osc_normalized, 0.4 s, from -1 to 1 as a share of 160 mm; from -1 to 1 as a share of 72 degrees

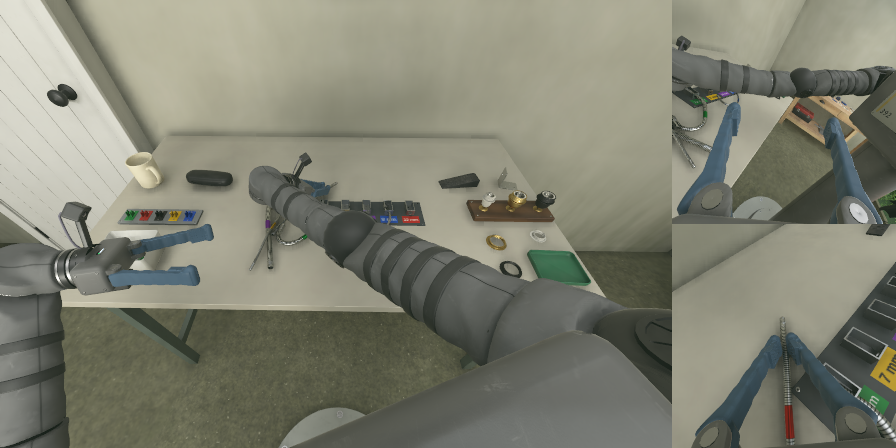R 753 -205 21, 39 -72 -57, -88 -48 0, 7. L 429 111 238, -10 -99 -7, -93 7 37, 124. Camera 94 -25 624, 62 -21 -75, -32 -95 0

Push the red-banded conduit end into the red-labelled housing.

[-0.045, 0.081, 0.401, 0.000, 0.000, 0.000, 0.99, 0.000, 0.000, 0.000, 0.000, 0.000, 0.000, -1.00]
